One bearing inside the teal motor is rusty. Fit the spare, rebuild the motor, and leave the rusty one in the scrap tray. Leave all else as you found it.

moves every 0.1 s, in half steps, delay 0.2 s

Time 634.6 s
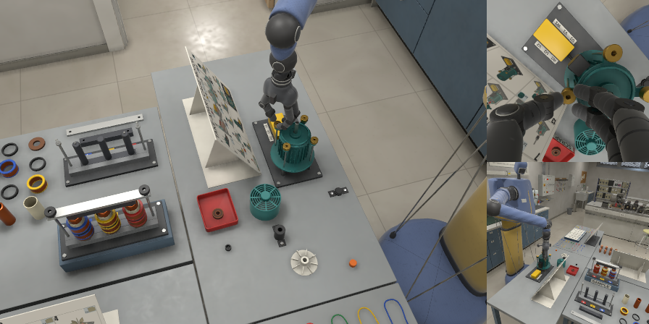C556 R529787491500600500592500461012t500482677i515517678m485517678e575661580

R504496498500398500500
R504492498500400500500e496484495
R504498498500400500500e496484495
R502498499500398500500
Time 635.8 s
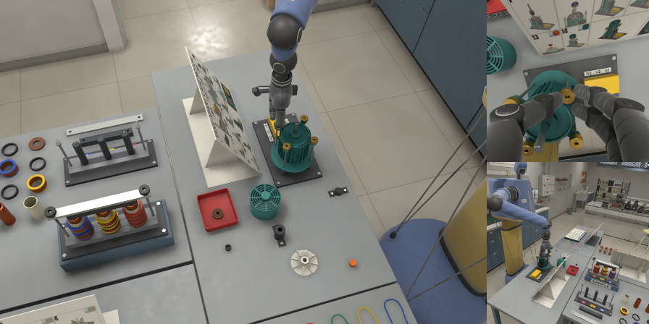C556 R529788491500600500479500598012t500482677i515517678m485517678e574652576

hold
hold
hold
R501498497t500505500i500495500m500495500
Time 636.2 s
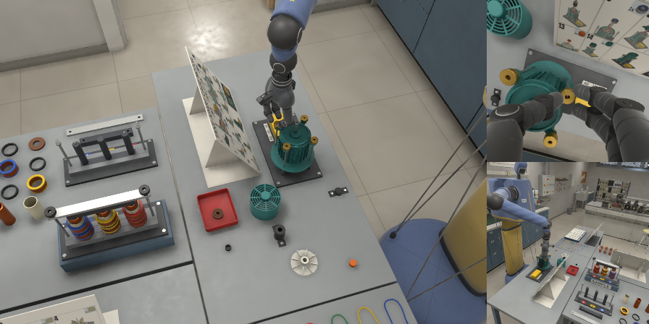C556 R529788492500600500448500585012t500482677i515517678m485517678e573650576

hold
R502498499500504500500t500506500i500494500m500495500
R502498499500508500500t500506500i500494500m500495500
R503498501500520500500t500506500i500494500m500495500
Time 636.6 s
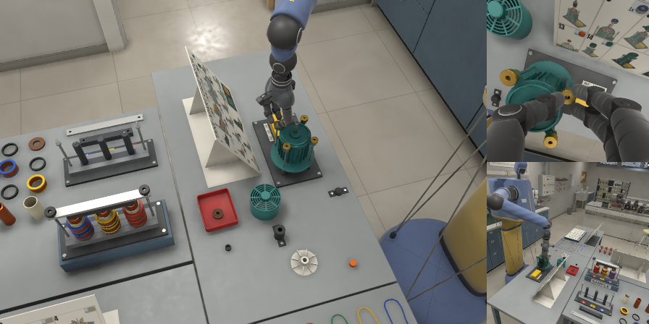C556 R529788491500600500449500586005t500485677i515513678m485512678e573651576

R503498501500536500500t500502499i500499500m500499500
R503500501501564502500t500505497i500497498m500497498
R504502498501588502500t500509496i500494497m500494497e501514502
R504500498500600500500t500513494i500491496m500490496
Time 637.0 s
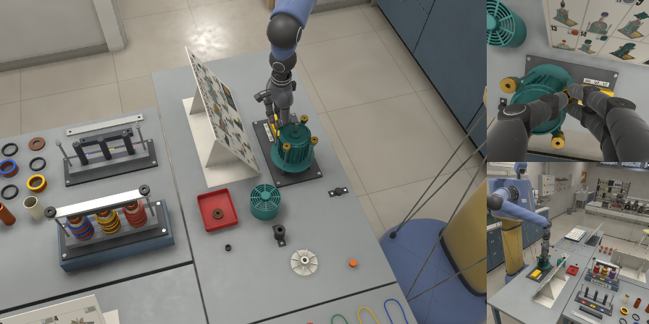C556 R529787491500600500473500596000t500489677i515509678m485510678e574652577

R502500499502602499500
R502500499502602499500m500490496
R502500499503604501500e502518504
R502500499501602502500
